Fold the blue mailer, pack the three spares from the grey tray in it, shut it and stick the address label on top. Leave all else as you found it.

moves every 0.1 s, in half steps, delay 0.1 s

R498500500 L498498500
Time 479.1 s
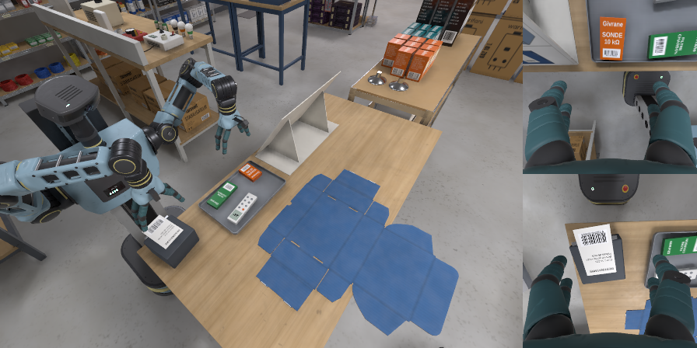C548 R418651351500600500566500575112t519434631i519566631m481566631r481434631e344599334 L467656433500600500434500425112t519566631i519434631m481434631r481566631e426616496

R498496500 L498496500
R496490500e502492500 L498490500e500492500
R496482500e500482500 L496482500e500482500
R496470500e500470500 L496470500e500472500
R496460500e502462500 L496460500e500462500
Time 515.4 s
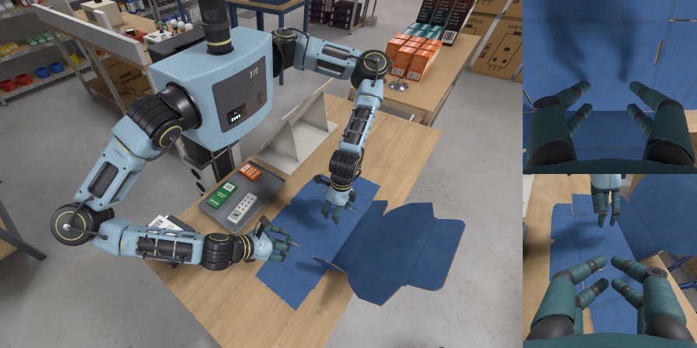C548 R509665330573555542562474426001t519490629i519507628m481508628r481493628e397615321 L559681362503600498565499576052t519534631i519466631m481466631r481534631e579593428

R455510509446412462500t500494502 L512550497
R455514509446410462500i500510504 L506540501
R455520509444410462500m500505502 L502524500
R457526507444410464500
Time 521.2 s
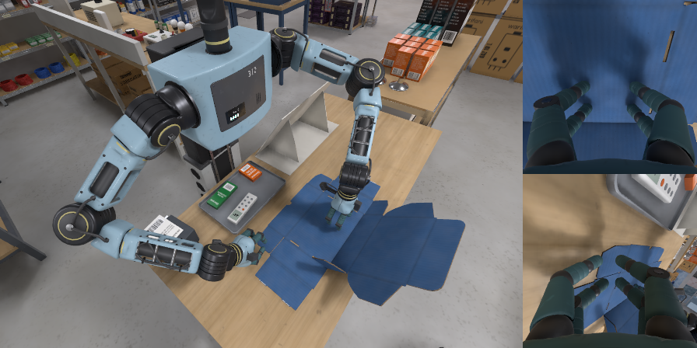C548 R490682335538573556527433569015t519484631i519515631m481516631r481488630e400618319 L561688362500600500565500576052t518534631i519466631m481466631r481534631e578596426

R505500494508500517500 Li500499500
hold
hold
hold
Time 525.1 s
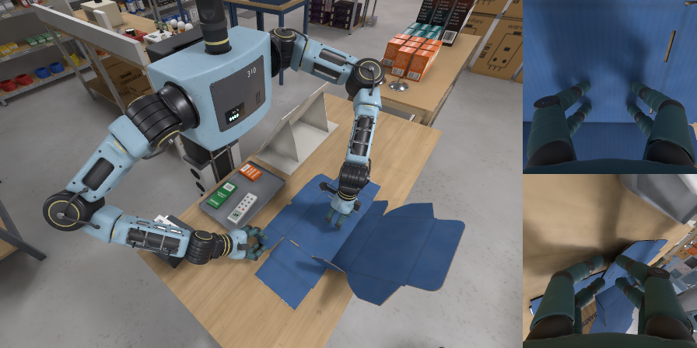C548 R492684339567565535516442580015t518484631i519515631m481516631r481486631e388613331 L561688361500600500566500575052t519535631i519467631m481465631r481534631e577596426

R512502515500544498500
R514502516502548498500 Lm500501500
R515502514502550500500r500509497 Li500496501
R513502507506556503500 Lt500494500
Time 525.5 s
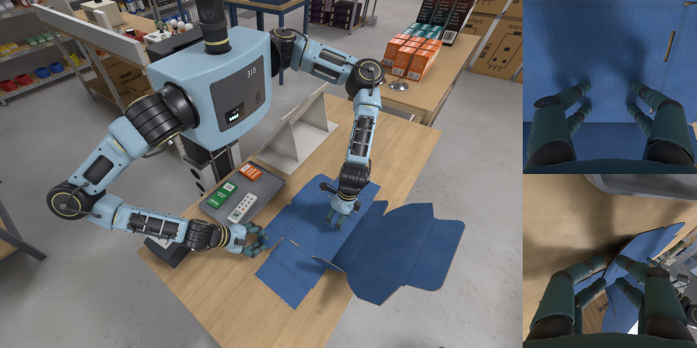C548 R493684340574565517535441573015t518484631i519516631m481516631r481488630e384617346 L561688361500600501566499575052t519535632i519467631m481465631r481534631e577596426

R512500501511558505500r500507498 Lm500502501
R511498495525554511500t501498501r500506498e529536640 Li500496501
R507496489538550516500r500503499 Lt501494499i500496501m500503500
R506496487546546517500t500500501r500501500
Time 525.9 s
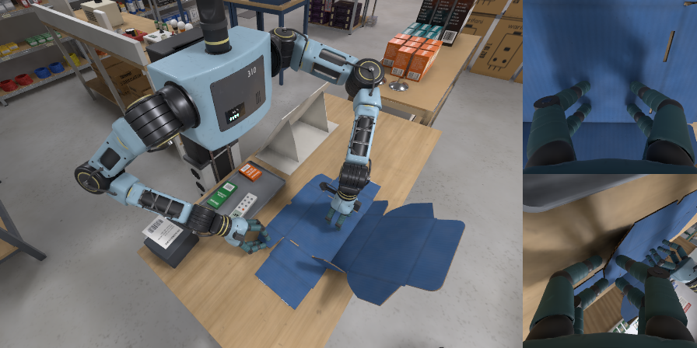C548 R494684341574567500556438555017t519482632i519516631m481516631r481491629e387623369 L561688362500600500566500575052t519534631i519466631m481464631r481533631e577596426

R506494485552538518500t500502500r500499500 Lm500504500r500501500
R507492489556520518500t500503499r500495502
R511490493555502516500t500504499r500493502e530538451 Lt500498500m500504500
R512490497543490511500t500503499
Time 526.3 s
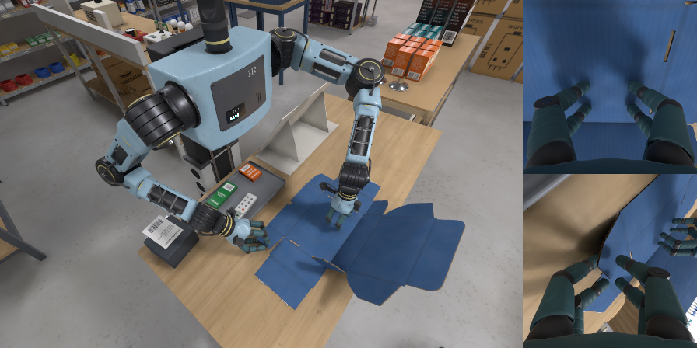C548 R495683339568573507570433524017t519482632i519516631m481516631r481490630e393629370 L561688362500600500566500575049t519531631i519466631m481464631r481534631e577596426

R510492503528484503500t499503499r500496501 Lt499499500m500505500
R507498509505480492500 Lt499499501
R504502515486478482500t500503499 Lt499500501
R502506518476476477500t500502499 Li500495501
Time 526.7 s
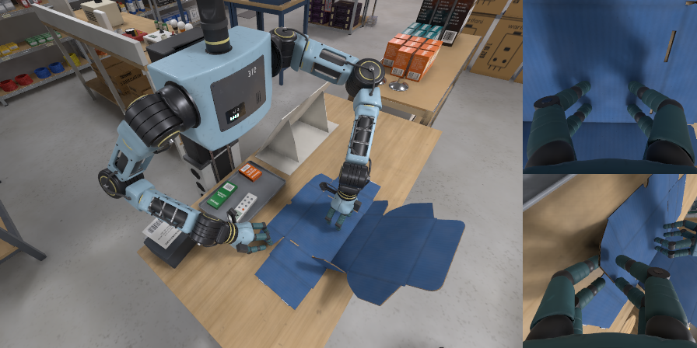C548 R496682340566572522568430521015t518484631i519516631m481516631r481485631e393630364 L561688361500600500566500575049t519532631i519467631m481465631r481534631e577596426

R500506518470478477500i500495500m500495500r500505500 Lt499500501
R500508518470478477500t501500500 Lt499501501
R500508516474482479500i500495500m500495500r500505500 Li500494501
Rt500499500i500495500m500495500r500500499
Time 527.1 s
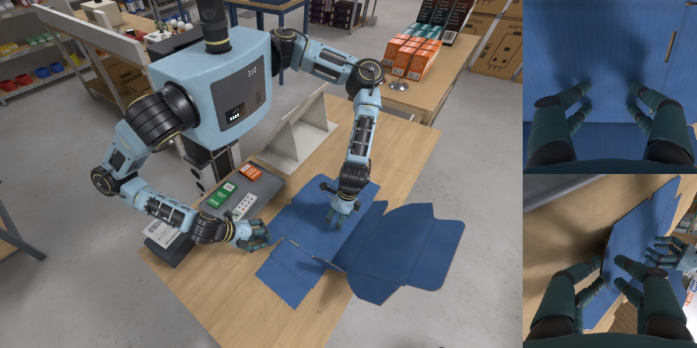C548 R495683343573566520555427540010t519485631i519512631m481512631r481488631e390626365 L560688361500600500565500576049t519532631i519467631m481465631r481535631e577596426

R504506504492496495500i500495500m500495500r500500499 Lt499502501m500505500
R504506502498500502500i500495500m500495500 Li500493501
R504506500500504504500t500503499i500495498m500495498r500506498
R502506500502504504500t500515493i500478487m500479487r500524488
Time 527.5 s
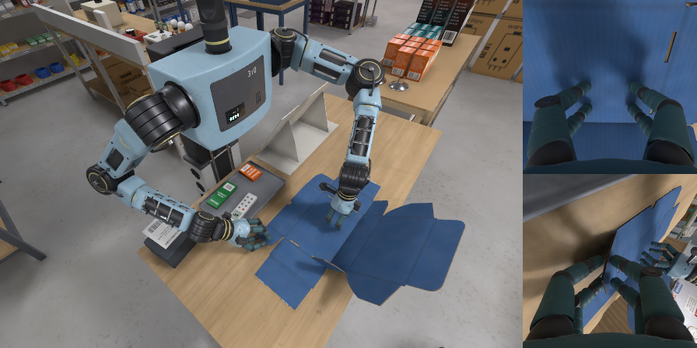C548 R495683344574564519551427546006t518484631i519507631m481507631r481486631e389626365 L560688361500600500565500576049t519533631i519467631m481466631r481535631e577596426

Rt500526486i500465473m500466473r500539474 Lt499503501i500492501
R502504498502502502500t500527483i500461464m500463466r500543465 Lr500499501
Rt500524485i500462466m500465468
Rr500541466 Li500491500r500498500
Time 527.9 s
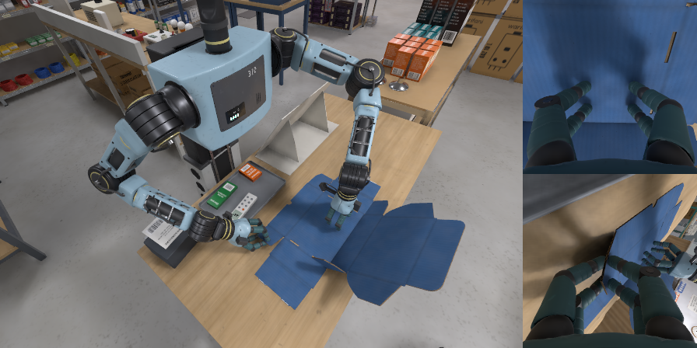C548 R495684344574565518553427544000t519491628i519504629m481502628r481490630e389626366 L560688361500600500565500576049t519533631i519467631m481466631r481535631e577596426

Ri500463467m500465469 Lt500504500
hold
hold
R507496495514502518500e519520490 Lt499504501m500504500
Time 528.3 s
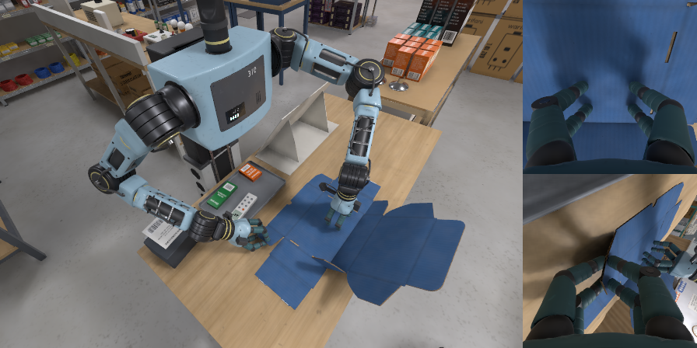C548 R495684344574565518553427544000t519491628i519504629m481502628r481490630e390626366 L560688361500600500565500576054t519533631i519463631m481466631r481535631e577596426

R511490491530504536500 Li500497501e497504494
R516486486543504549500 Lr500497501
R518486484546506555500 Lt500504501i500498501
R522486480548504556500 Lt500504501i500499501m500503500r500496501
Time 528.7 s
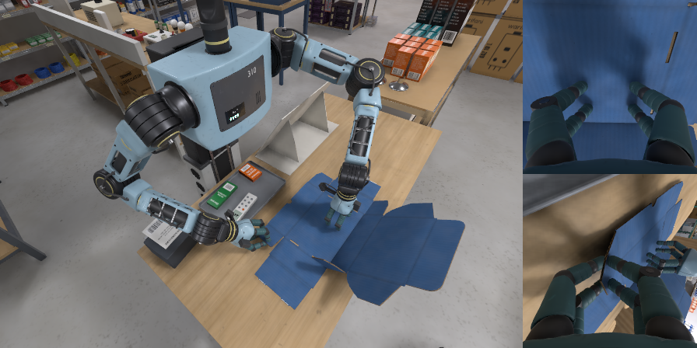C548 R496682343563572528565431531000t518490629i519503629m481502628r481490630e396632359 L560688361500600500565500576055t518534631i519463631m481467631r481536631e577596425

R524486479550504556500t500525484i500465469
R525486477552504554500e596544416 Lt500505501i500500501
R525490477553508552500e596536428 Lm500502500r500495500
R521494478555512548500e591528444 Li500501501
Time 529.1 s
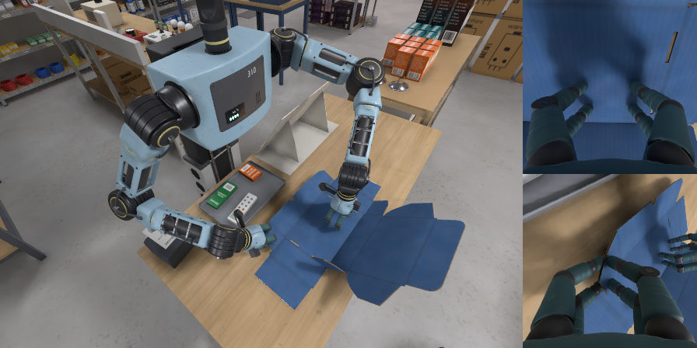C548 R499680340542577548584447512000t518489629i519502629m481502628r481490630e410640346 L560688361501600500565500576055t519534631i519463631m481467631r481536631e577595425

R518498480557516547500 Li500502501m500501500
R516500482557520545500
R514502483558522543500e555502454 Li500503501r500494500
R512504485556526542500e539496454 Li500504501m500501500
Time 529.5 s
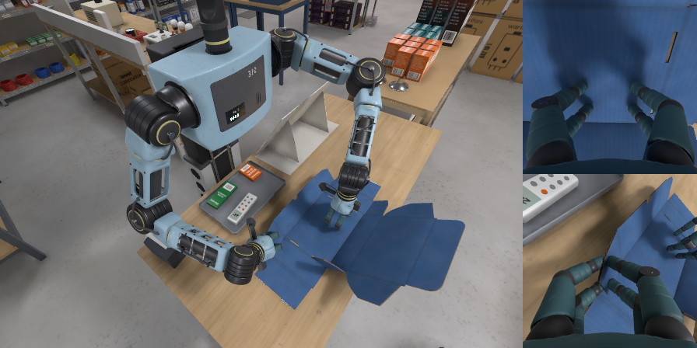C548 R501680338529567568594468490000t518489629i519502629m481502628r481490630e422642340 L560688361500600500565500576055t519534631i519463631m481467631r481536631e577595425

R509504487552530542500i500466471m500466470r500541465e525490456 Lm500500501
R507504489550534544500e519494470 Li500505500m500499500r500493500
R507504491548536543500 Lt500505501
R505502494545540545500 Li500506500
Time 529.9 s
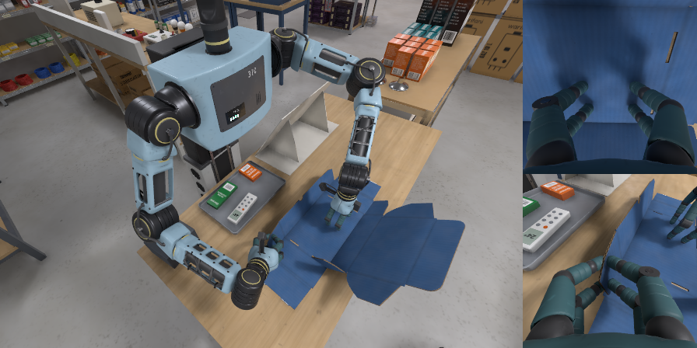C548 R502680336528552581595496469000t518489629i519502629m481503628r481491630e425641334 L560688361500600500565500576055t519534631i519463631m481468631r481536631e577596425

R504500498541542545500 Lm500498500r500492500
R504498500537544548500
R504496502533544550500 Lt500505501i500507501
R506494503531544552500 Lm500497501r500491500
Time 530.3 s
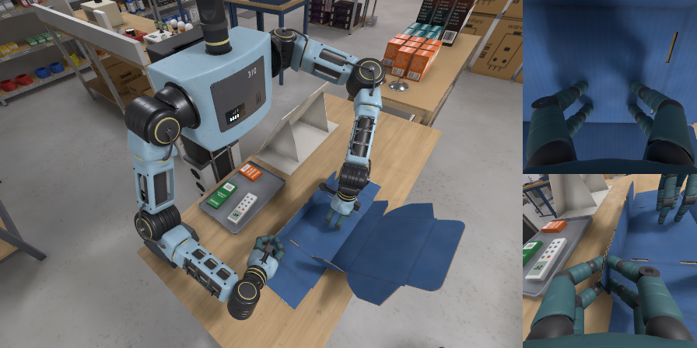C548 R503680335536541584583528451000t518489629i519502629m481503628r481491630e425642336 L560688361500600500565500576055t519534631i519463631m481468631r481536631e577596425

R510492503528542553500 L505524507i500508501
R512492501528540555500 Li500508500m500497501
R516492500528536557500
R519494496527530561500 Lt500505500i500509499
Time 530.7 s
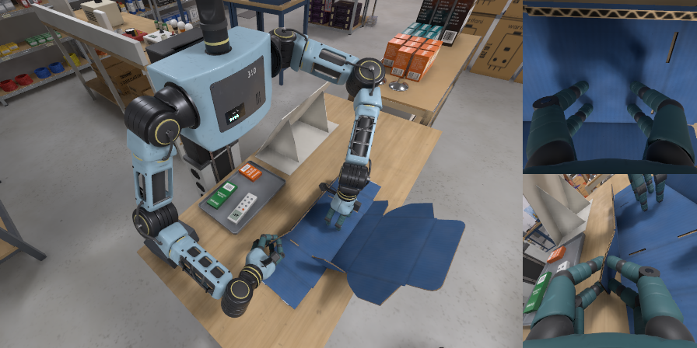C548 R504679335544539581557557441000t518489629i519502629m481503628r481491630e423642339 L560688361500600500565500576055t519534631i519464631m481467631r481534631e577596426

R523496494527524561500 Lm500497500r500492499
R521498494525516551500
R517498496516510534500 Li500507500m500497500
R506498501500500504500 Lr500493500
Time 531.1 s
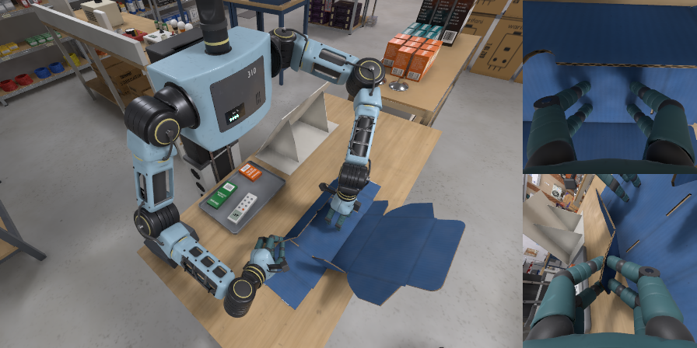C548 R506679334542540581528579446000t518490629i519502629m481503628r481491630e425642337 L560688361500600500565500576051t519534631i519467631m481466631r481533631e577596426

R495500508485490474500 Lt500505501r500495500
R489500509475482453500 Lm500496501
R487502509472476443500 Li500506500r500496500
R489504507472468441500i500466472m500465470 Li500505500
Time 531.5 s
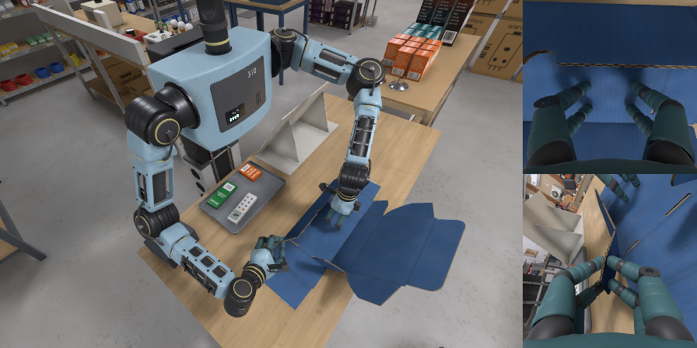C548 R505679335544540580540571442000t518490628i519503629m481503628r481491630e423642339 L560688361500600500565500576051t519534631i519467631m481466631r481532631e577596426

R494504503472462443500 Lr500497500
R496504502472458445500
R498504500472456447500 Li500505501
R500502500469454448500 Lt500504501i500504501m500496501r500498501
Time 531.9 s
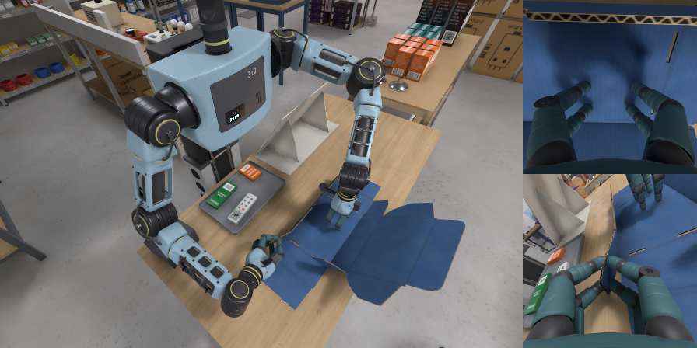C548 R503680335542539582570544444000t518490628i519503629m481503628r481491630e424642337 L560688361500600500565500576051t519534631i519467631m481466631r481532631e578596426

R502500500469454454500
R502500500477466467500 Lr500499501
hold
Lr500500501
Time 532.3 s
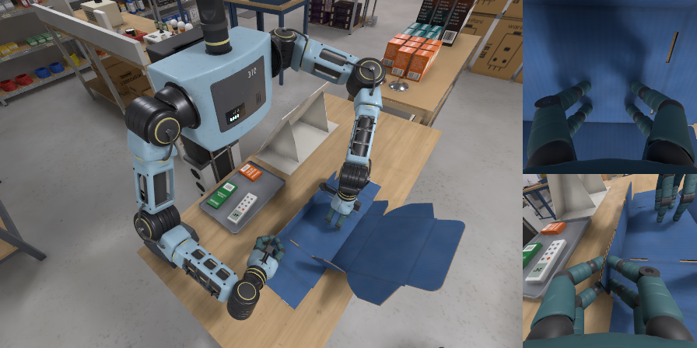C548 R503680335533543584588517456000t518490629i519503629m481503628r481491630e426642335 L560688361500600500565500576051t519534631i519467631m481466631r481532631e578595426

Rr500541464 Li500503500
Lr500501500
hold
L503516506m500496500r500502500
L503482508i500502500r500502501
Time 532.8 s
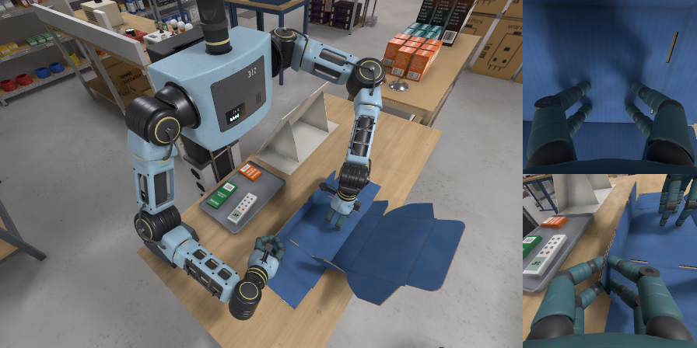C548 R503680335532543584589515458000t518490629i519503629m481503628r481491630e426641334 L560688361500600500565500576051t519534631i519467631m481466631r481532631e577596426

L499440512500502500500r500503501
L485400523i500501500
L466382538t500498500i500498500m500502500r500501500
L447392557t500496499m500503500e521438545
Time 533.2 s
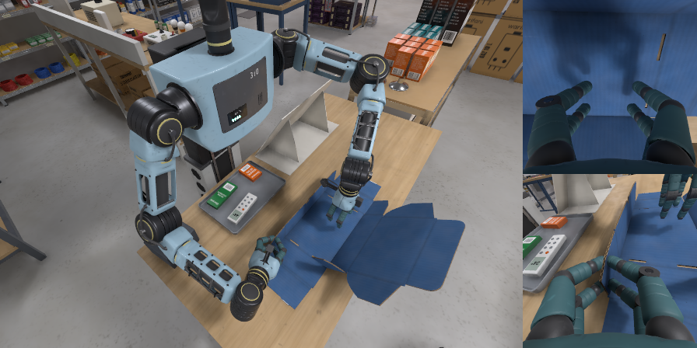C548 R503680335532543584589515458000t518490628i519503629m481503628r481491630e426642334 L560679363500600500566500575053t519538632i519468631m481463631r481534632e581589431

L434412569504502502500
Ri500467472r500541463 L425446582507500507500
R500500502 L420480584511500509500i500499500
L438520568509500509500
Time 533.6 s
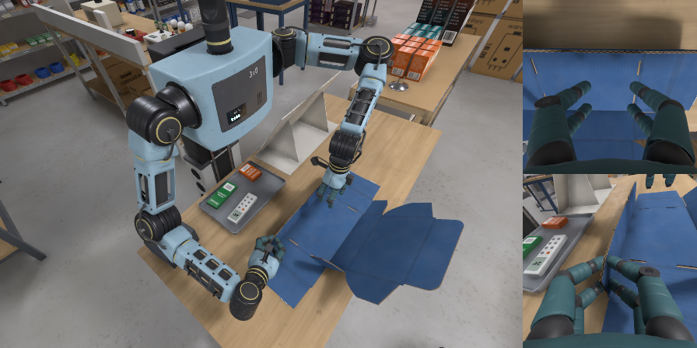C548 R503680335532543584589515458000t518490628i519503629m481503628r481491630e426641334 L549666374498600501566500575051t519534631i519467631m481465631r481535632e583583437

L461552542
L481574522
L491586509e490542481
L495588506e488542479
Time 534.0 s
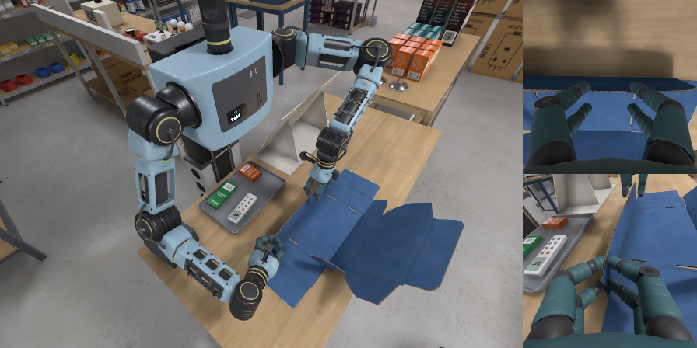C548 R503680335532543584589515458000t518490628i519503629m481503628r481491630e426641334 L543674380495600504566500575052t519534631i519466631m481465631r481535632e582589437

L498584502e488540481
Ri500467474 L500568502
L500550502
L500528502
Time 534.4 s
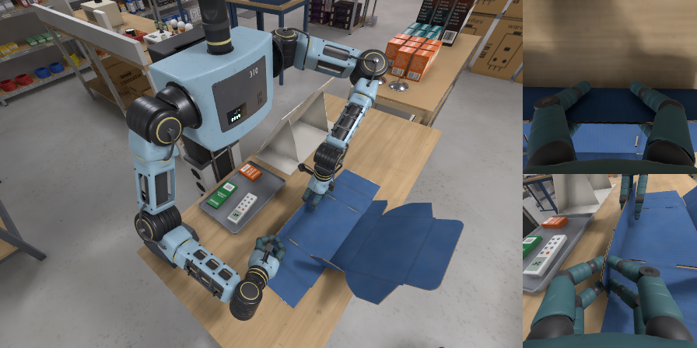C548 R503680335532543584589515458000t518490628i519503629m481503628r481491630e426641334 L543686380495600505566500575052t519534631i519466631m481465631r481535632e581595435

hold
Lr500499500
hold
Li500499500r500498500
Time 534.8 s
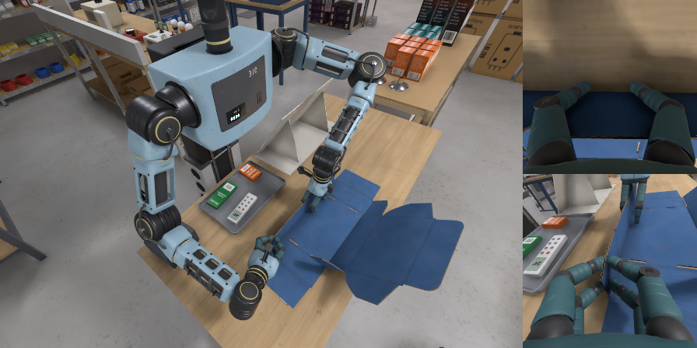C548 R503680335532543584589515458000t518490628i519503629m481503628r481491630e426641334 L543688380496600503566500575052t519534631i519466631m481466631r481536631e581595434

hold
Rt500520488i500473481m500472479r500534474 Lr500497501
R500498502498498500500t500507497i500490495m500489495r500513494 L502514502
Rt500499500i500501500m500501500r500499500 L502518502
R498498504498498498500t500497500i500503500m500503500r500497500
R498500504498498498500 Lr500496501
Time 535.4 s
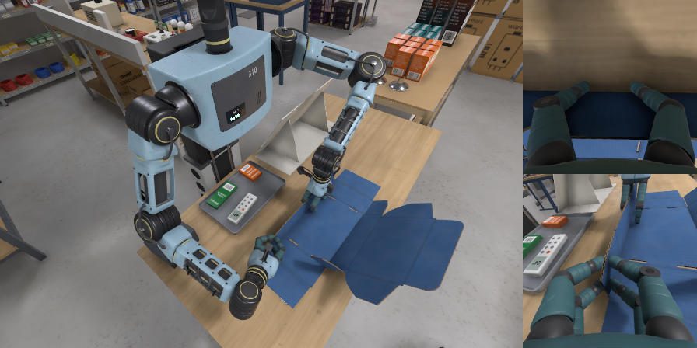C548 R502680335532544584590514458002t518487629i519505630m481505629r481488631e426641334 L543688380497600503566500575052t519534631i519466631m481466631r481536631e580595434

R496500502496498498500
R489500493496496498500
R469500472493494493500t500501500r500501499 L502518502m500499501r500495501
R451500454487488487500t500503500i500499499e467478468
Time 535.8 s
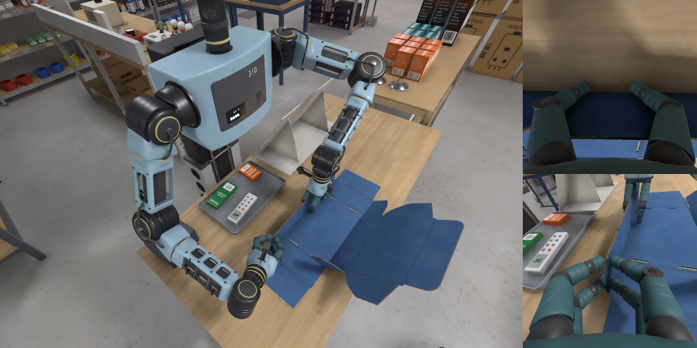C548 R500680334531545584591512460004t518487629i519507630m481506629r481487631e424641334 L543688380497600503566500575052t519534631i519466631m481466630r481536630e580595434

R450502458476480477500t500504500i500498499r500502499e459474467 Lm500500502r500495502
R458502475465470468500r500501500 Li500501500
R471502493458464461500t500500501i500506501m500505501r500499501 Lr500494502
R477502504456462457500t500497502i500508502m500507502r500497501
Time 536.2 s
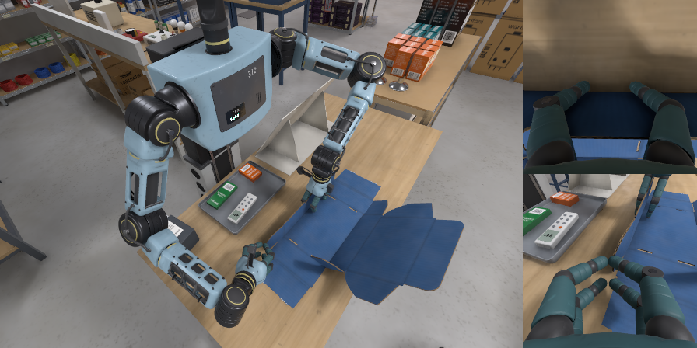C548 R493681329528554579596491472000t518490629i519507629m481507629r481488630e417637330 L543688380497600503566500575052t519534631i519466631m481466631r481536631e581595434

R479502508454460457500t500496502i500508502m500507502 Lm500499501r500493501
R481502510454460457500t500496501i500505501m500506501 Lm500499501
R481502510454460457500t500497501i500503501m500504501
R481502510456460457500 Lr500493501
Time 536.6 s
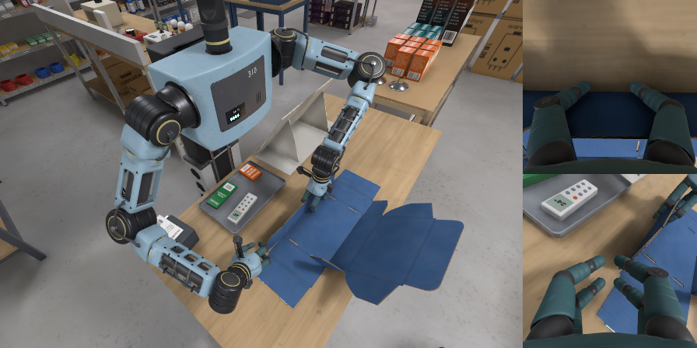C548 R489681330527567570593464499012t518486631i519514631m481514631r481485631e410634331 L543688380497600503566500575052t519534631i519466631m481466631r481535631e581595434

R479502510456460457500r500499500
R479502510454462457500i500501500 Lr500492500
R479502512454462457500 Li500500499m500499501
R479504512454462457500
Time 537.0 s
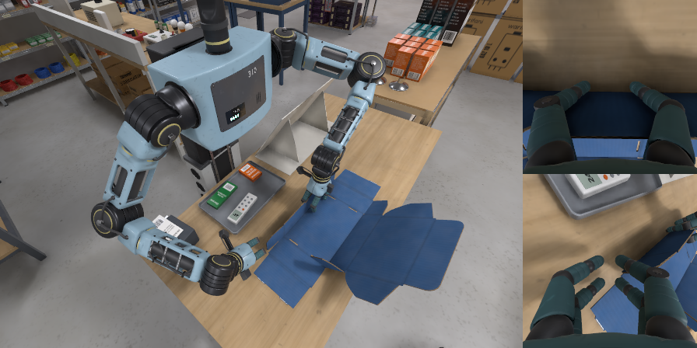C548 R485682332531576557579446530014t518485631i519515631m481515631r481485631e401630334 L543688380497600503566500575052t519534631i519466631m481466631r481535631e581595434

R481504510454460457500 Li500499500r500492500
R483504510456462459500 Lm500499501
R502502520469472470500 Lr500492500
R525500533e498506520
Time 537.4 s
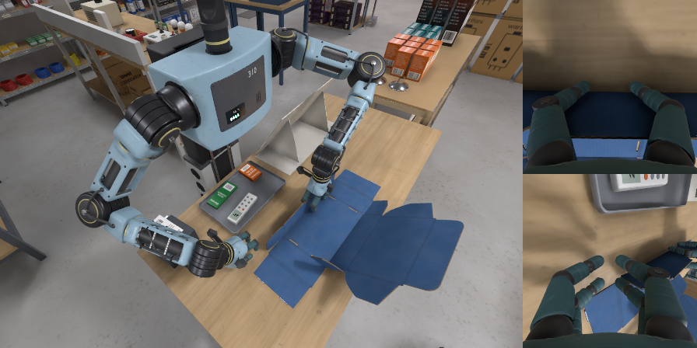C548 R483683334538581545557441557014t518485631i519515631m481515631r481484631e393625339 L543688380497600503566500575053t519534631i519465631m481466631r481535631e581595434

R544500541 Lr500491500
R552500538
R559500517
R561500491
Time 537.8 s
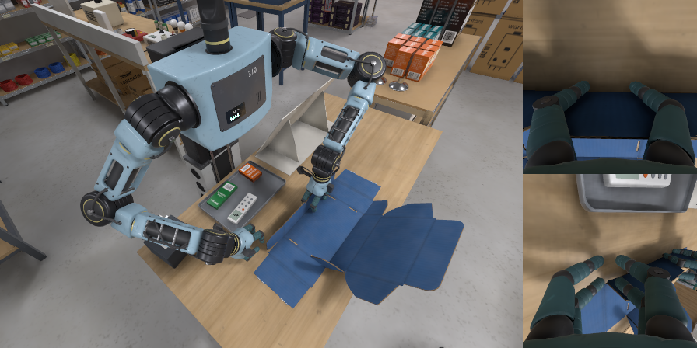C548 R490683339539581544553441561014t518485631i519515631m481515631r481484631e397629340 L543688380497600503566500575053t519534631i519465631m481466631r481535631e581595434

R566500469 Li500501500r500491500
R569500461
R572498466498500502500
R575498476494500503500 Lr500490500
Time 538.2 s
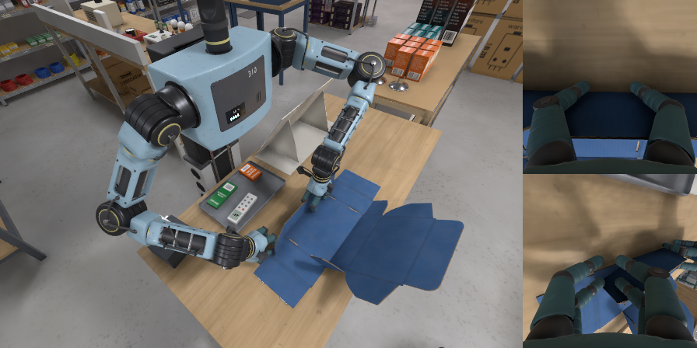C548 R500683335539581545554441561014t518485631i519515631m481515631r481484631e407634335 L543688380497600503566500575052t519534631i519466631m481466631r481535631e581595435

R578498488491502505500
R578496501489502509500
R577496515487502511500 Lm500500501
R574496526487500513500e579524499
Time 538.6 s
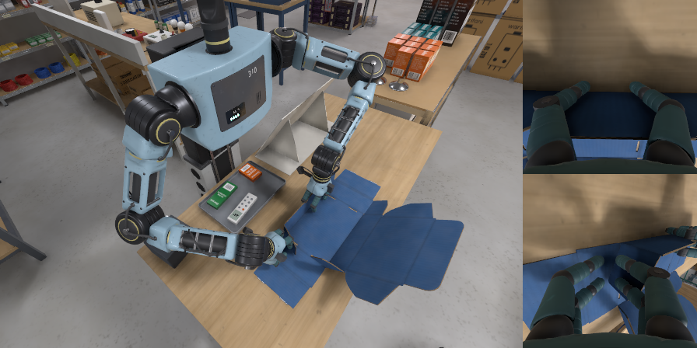C548 R512682334535585540556447563014t518485631i519515631m481515631r481484631e420638331 L543688380497600503566500575052t519534631i519466631m481465631r481535631e581595435

R564496539487500513500m500502500e572522508
R553496548487500511500
R538496555m500501500 Lr500489500
R523498549
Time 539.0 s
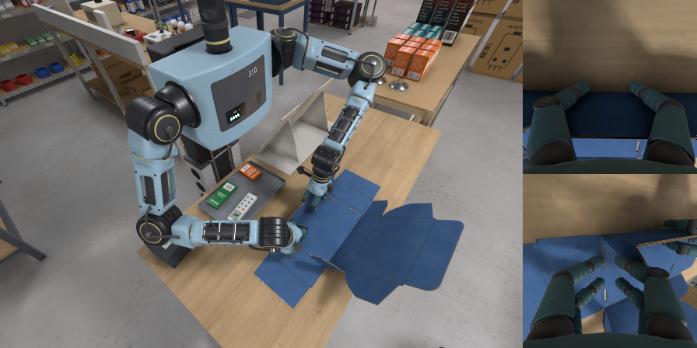C548 R521682341530589534559455567013t518485631i519514631m481516631r481484631e430641333 L543688380497600503566500575052t519534631i519466631m481465631r481535631e581595434

R503500510500500500500i500502500m500499500
R484502464504500496500
R458504425511500491500i500502500
R438506403518500486500 Lm500501501
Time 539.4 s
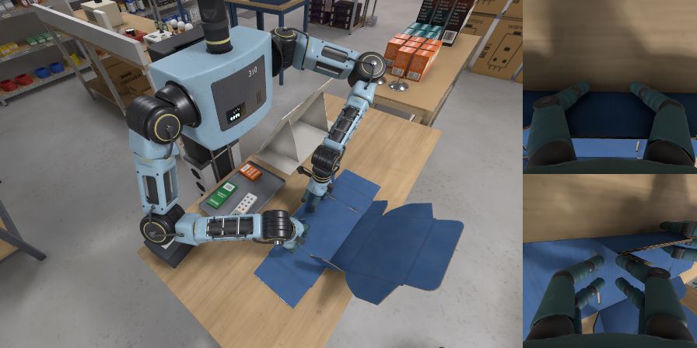C548 R520682339531588536558453566015t518485631i519516631m481516631r481484631e428641332 L543688380497600503566500575052t519534631i519466631m481465631r481534631e581595434

R436504390518500484500
R441500381516500486500e454474475
R445494379511492489500i500499500e477474467 Lm500501501
R443488379511480491500e497472457 Lr500489500
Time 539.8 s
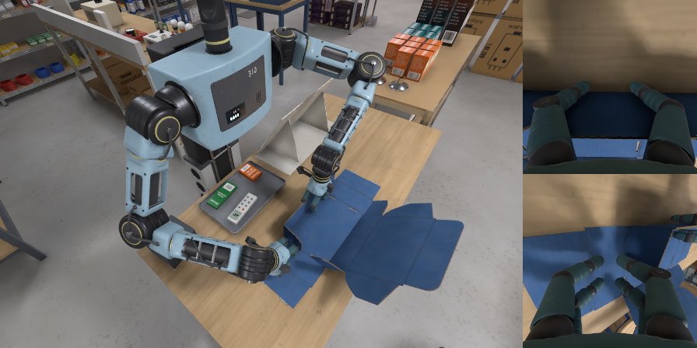C548 R510682321538582544553442562015t518485631i519516631m481515631r481484631e420636328 L543688380497600503566500575052t519534631i519466631m481465631r481535631e581595435

R438480385511462493500
R437478396513450491500
R450494424513452493500 Lm500502501
R467516452509462495500
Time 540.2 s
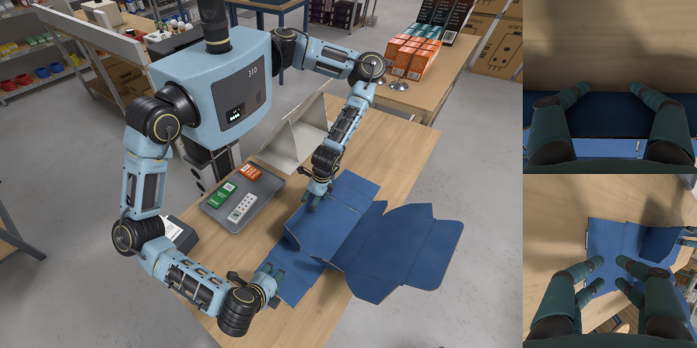C548 R500679304530577557536436568014t518485631i519515631m481515631r481484631e423631319 L543688380497600503566500575052t519534631i519466631m481465631r481535631e581595434

R485522476504476498500 Lr500488500
hold
R500508498500494500500
hold
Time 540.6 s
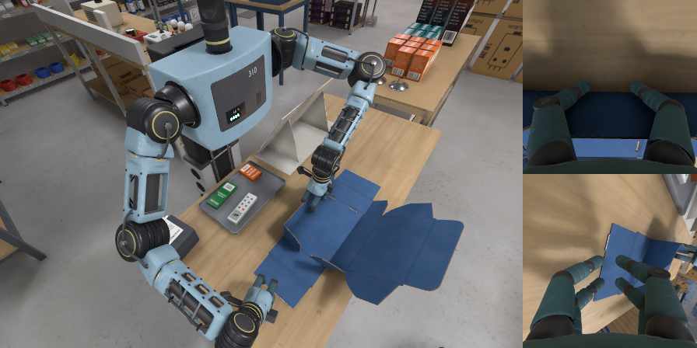C548 R497682301525575561528434570014t518485631i519515631m481515631r481484631e426630317 L543688380497600503566500575052t519534631i519466631m481466631r481535631e581595434

R502502500
hold
R502502500
R504510502
R506518505 Lr500487499
